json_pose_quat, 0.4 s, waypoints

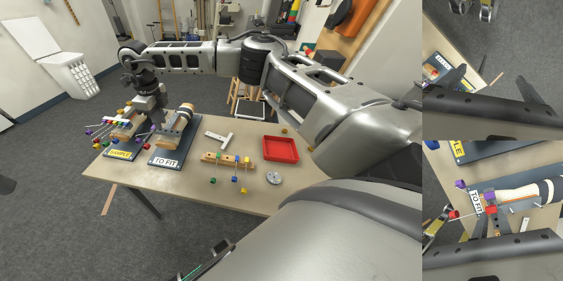R 530 -81 961, 1 -2 -100, 74 -68 2, 22. L 334 227 1095, 0 0 -100, 0 100 0, 110. Base. Head -31 47. Camera 109 -40 1283, 58 -35 -73, -51 -86 0
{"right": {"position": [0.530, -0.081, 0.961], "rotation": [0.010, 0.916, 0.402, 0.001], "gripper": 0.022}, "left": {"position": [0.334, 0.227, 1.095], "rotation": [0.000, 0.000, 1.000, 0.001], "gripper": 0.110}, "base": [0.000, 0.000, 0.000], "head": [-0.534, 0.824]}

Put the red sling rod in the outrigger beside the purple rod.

{"right": {"position": [0.531, -0.082, 0.959], "rotation": [0.014, 0.916, 0.401, 0.007], "gripper": 0.010}, "left": {"position": [0.333, 0.227, 1.095]}, "base": [-0.001, 0.000, 0.000]}
